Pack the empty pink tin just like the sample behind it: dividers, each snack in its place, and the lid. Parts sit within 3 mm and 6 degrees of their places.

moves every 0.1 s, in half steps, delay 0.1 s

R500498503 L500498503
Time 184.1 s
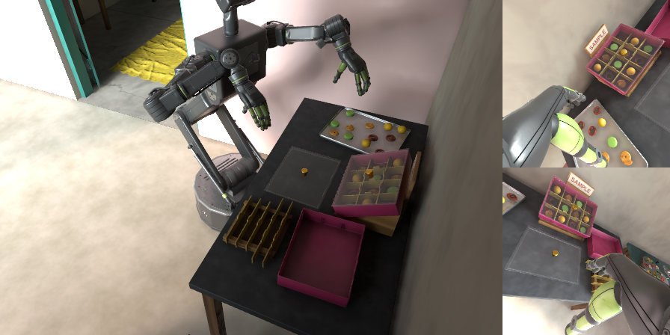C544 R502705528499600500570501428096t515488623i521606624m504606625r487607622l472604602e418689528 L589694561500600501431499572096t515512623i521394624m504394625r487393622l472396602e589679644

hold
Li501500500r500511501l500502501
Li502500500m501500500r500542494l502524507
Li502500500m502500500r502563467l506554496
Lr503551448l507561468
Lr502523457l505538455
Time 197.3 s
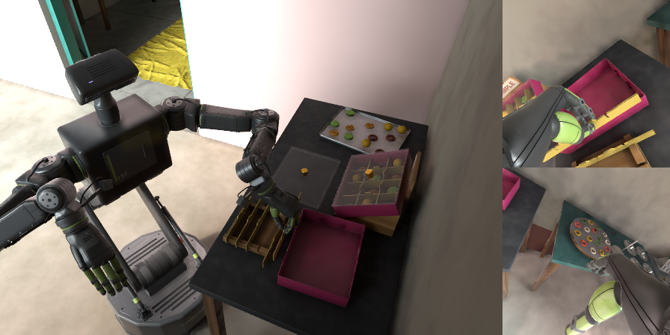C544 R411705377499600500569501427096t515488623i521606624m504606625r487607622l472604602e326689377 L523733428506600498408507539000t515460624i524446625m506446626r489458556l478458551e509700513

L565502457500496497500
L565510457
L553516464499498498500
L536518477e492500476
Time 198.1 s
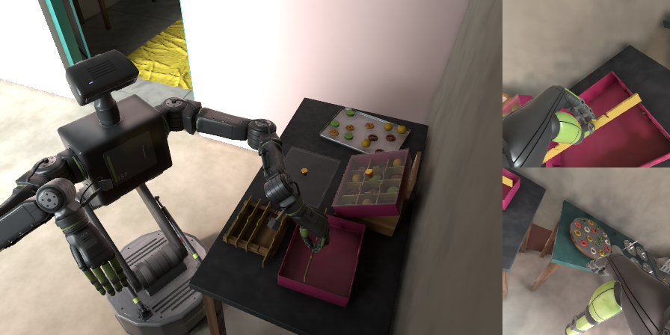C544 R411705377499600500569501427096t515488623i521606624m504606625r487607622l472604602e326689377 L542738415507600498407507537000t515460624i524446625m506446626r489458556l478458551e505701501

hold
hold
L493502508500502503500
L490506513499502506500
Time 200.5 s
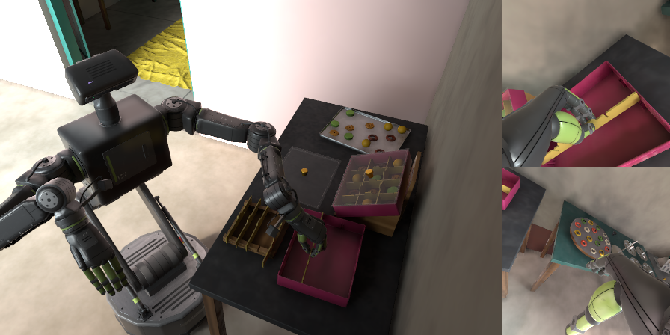C544 R411705377499600500569501427096t515488623i521606624m504606625r487607622l472604602e327689377 L541746416506600501408505538000t515460624i524446626m506447625r490457556l478458551e505705502

L498500504500502503500
L499496506
L499494506497502502500
hold
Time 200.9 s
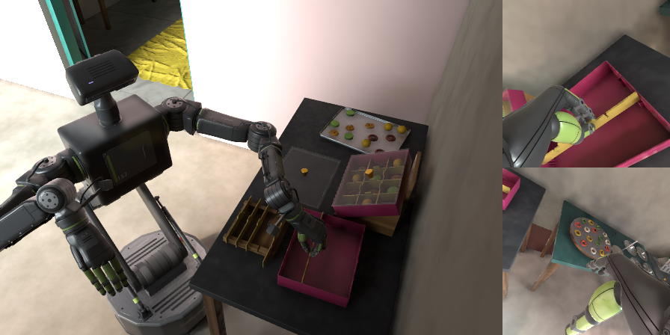C544 R411705377499600501569501427096t515488623i521606624m504606625r487607622l472604602e327689377 L541746417505600500408504539000t515460624i524446626m506447626r490457556l478458551e505705502

hold
hold
hold
L501492502
L501488502497502500500
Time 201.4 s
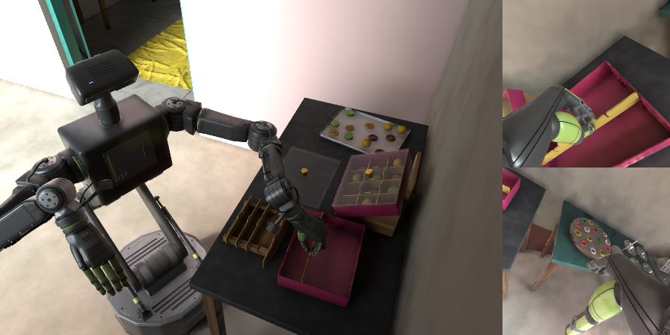C544 R411705377499600500569501427096t515488623i521606624m504606625r487607622l472604602e326689377 L541746417504600499408504539000t515460624i524446626m506447626r490457556l478458551e506705503

L498488501
L500490503497502500500
hold
hold
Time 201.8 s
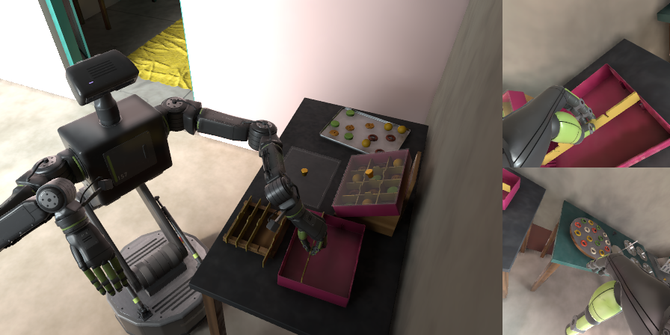C544 R411705377499600500569501427096t515488623i521606624m504606625r487607622l472604602e326689377 L541744417505600497409505540000t515460624i524446626m506447626r490457556l478458551e506704504

hold
L498502501503502498500
L498506501505502496500
L498508501504500499500
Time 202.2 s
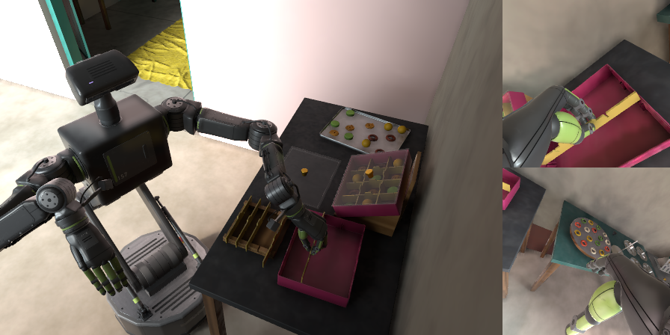C544 R411705377499600500569501427096t515488623i521606624m504606625r487607622l472604602e326689377 L541744417506600499409506541000t515460624i524446626m506447626r490457556l478458551e506705503

L498510501504500499500
L498512501
L498512501502500499500
L498506501
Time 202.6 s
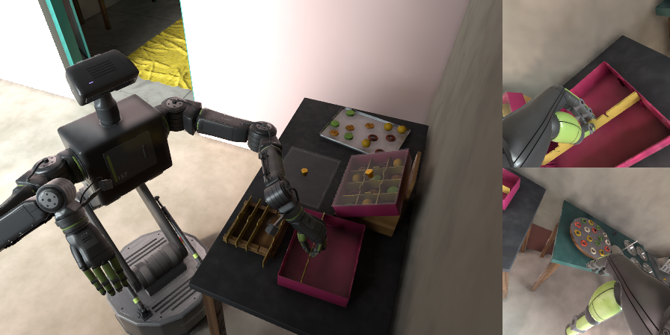C544 R411705377499600500569501427096t515488623i521606624m504606625r487607622l472604602e326689377 L541747417506600501409505541000t515460624i524446626m506447626r490457556l478458551e505706502

hold
hold
L498504501
L498510501
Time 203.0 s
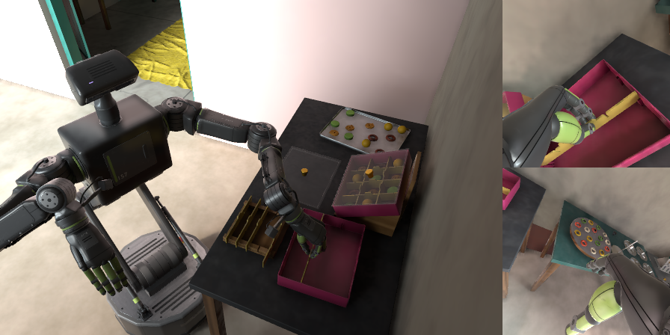C544 R411705377499600500569501427096t515488623i521606624m504606625r487607622l472604602e326689377 L541748416506600502409505541000t515460624i524446626m506447626r490457556l478458551e505706502

L500516503502500499500
L500518503
L500518503
L500514503e499502498
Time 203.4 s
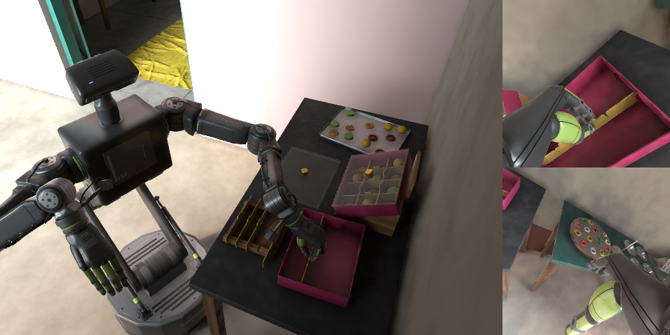C544 R411705377499600500569501427096t515488623i521606624m504606625r487607622l472604602e326689377 L541753416507600503409505541000t515460624i524446626m506447626r490457556l478458551e505708502

L500506503e499500498
Le500496500
hold
hold
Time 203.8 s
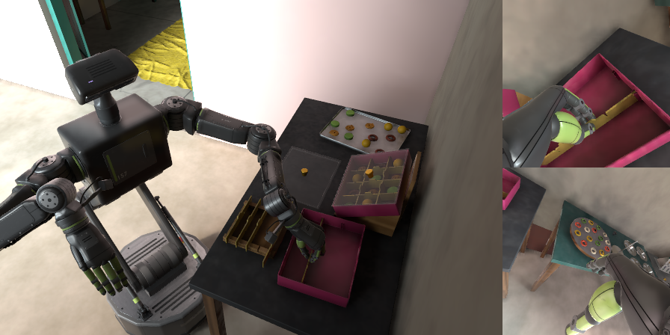C544 R411705377499600500569501427096t515488623i521606624m504606625r487607622l472604602e326689377 L541754417507600502409505541000t515460624i524446626m506447626r490457556l478458551e505708502

Lt500491497i499505498m500505498
Lt500497499i500502499m500502499
Lt500501500i500499500m500499500
Lt500503500i500497500m500497500
Lt500505500i500495500m500495500
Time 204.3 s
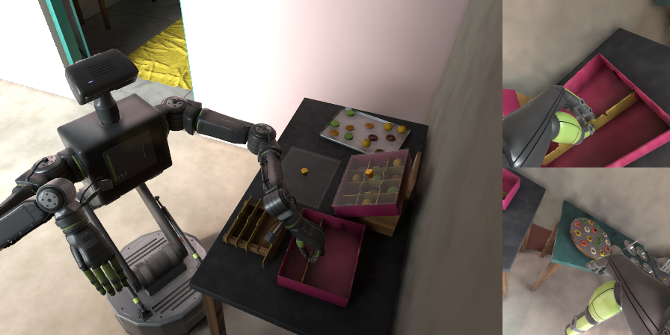C544 R411705377499600500569501427096t515488623i521606624m504606625r487607622l472604602e326689377 L541754417507600502409505541000t515461625i524445626m506446626r490457556l478458551e505707502

Lt500507500i500493500m500493500r500502504l501502502
Lt500505500i500495500r500501503l500501503
Lr500502507l501502506
Lr500500504
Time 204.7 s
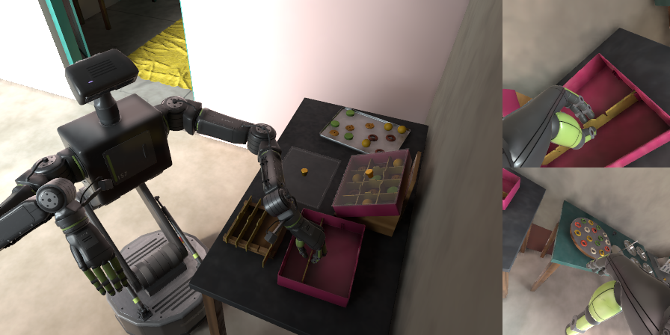C544 R411705377499600500569501427096t515488623i521606624m504606625r487607622l472604602e326689377 L541754417507600502409505541014t515467625i524439626m506439626r490458559l478460553e505707502

Lr500500504l500500503
Lr500500502l500500502
Lr500500502
L500494500
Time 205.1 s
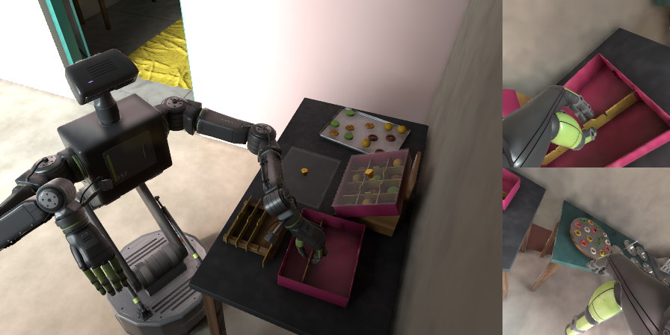C544 R411705377499600500569501427096t515488623i521606624m504606625r487607622l472604602e326689377 L541754417507600502409505541015t515468625i524438626m506438626r490459564l478461559e505707502

L500482500r500501501l501500501
L498466504r500501501
L493458508
L487456513r500500501
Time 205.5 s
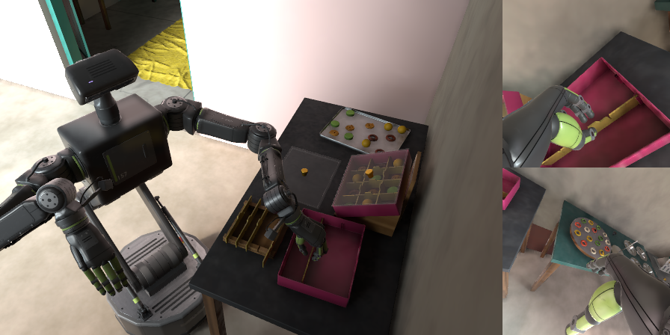C544 R411705377499600500569501427096t515488623i521606624m504606625r487607622l472604602e326689377 L540748417507600502409505541015t515468625i524438626m506438626r490460565l479461559e506705503

L467460526
L448464538497500500500
L443470544496500501500
L442478546494500502500
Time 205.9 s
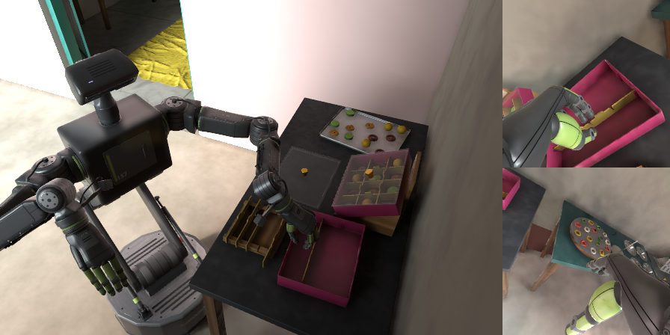C544 R411705377499600500569501427096t515488623i521606624m504606625r487607622l472604602e326689377 L532740422508600501409507541015t515468625i524438626m506438626r490459566l479461560e507703508

L437492549495502504500e509500547
L435504551497502502500e507500545
L443514544
L455520533
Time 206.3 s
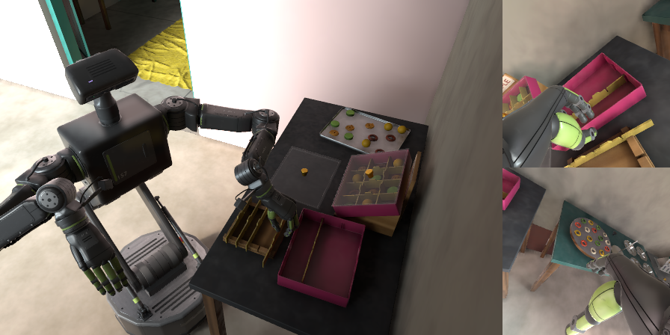C544 R411705377499600500569501427096t515488623i521606624m504606625r487607622l472604602e326689377 L518740433507600497409508542015t515468625i524438626m506438626r490459566l479461560e509704519

L475522520
L491524507
L498516501
hold
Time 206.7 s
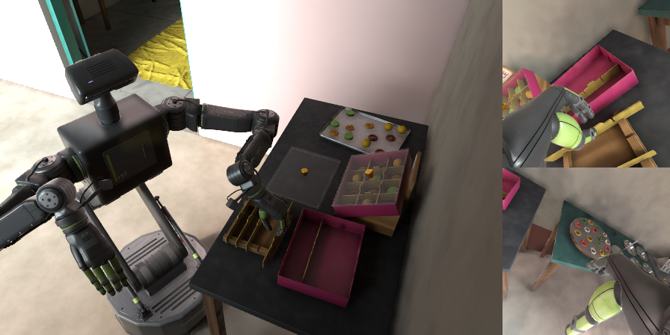C544 R411705377499600500569501427096t515488623i521606624m504606625r487607622l472604602e326689377 L514744436507600497409507542015t515468625i524438626m506438626r490459566l479461560e509706521

hold
hold
L500508503
L500518503
L500524503
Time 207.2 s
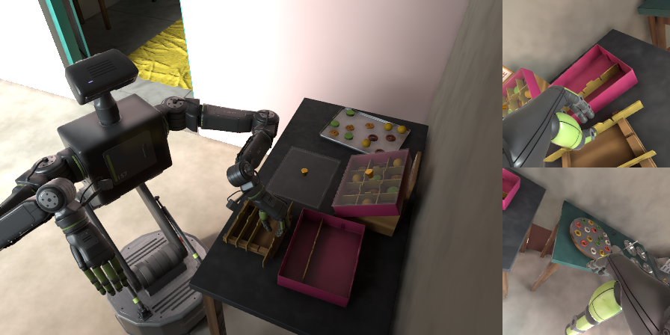C544 R411705377499600500569501427096t515488623i521606624m504606625r487607622l472604602e326689377 L514746436507600497409507542015t515468625i524438626m506438626r490459566l479461560e509707521

L498524501
L500520500
L500514500
L500506503
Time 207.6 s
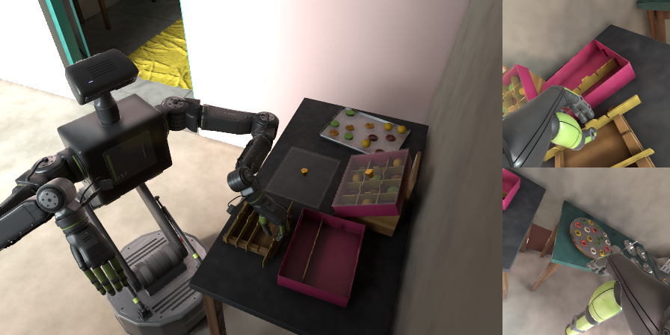C544 R411705377499600500569501427096t515488623i521606624m504606625r487607622l472604602e326689377 L514751435507600497409507542015t515468625i524438626m506438626r490459566l479461560e509709521

hold
hold
Lt500494500i500506500m500506500
hold
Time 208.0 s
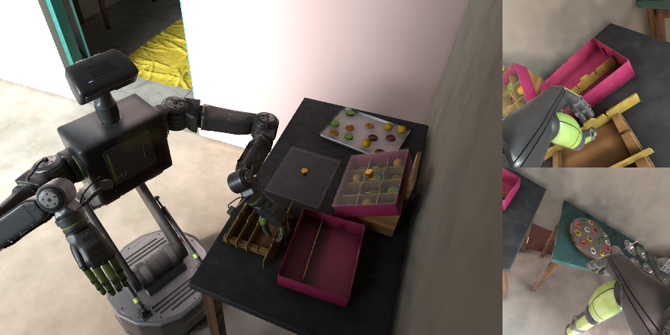C544 R411705377499600500569501427096t515488623i521606624m504606625r487607622l472604602e326689377 L514752436507600497409507542013t515467625i524439626m506439626r490459566l479461560e509710521

Lt500494500i500506500m500506500
Lt500495500i500506500m500507499
Lt500495500i500506500
Lt500498499i499502499m500502499
